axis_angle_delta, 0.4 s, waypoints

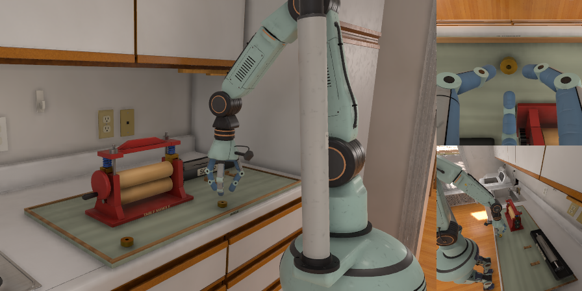R 299 41 72, -1 0 -100, 49 87 0, 40, tips 0 -28 146, 24 14 147, -24 14 147. Base. Camera -379 868 426, 63 -75 -21, -76 -65 4

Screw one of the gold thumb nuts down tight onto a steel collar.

position: -0.3 -0.1 -1.9; gripper: 4.1; thumb: 0.0 0.0 -0.1; index: 0.0 0.0 0.0; middle: 0.0 0.0 0.0
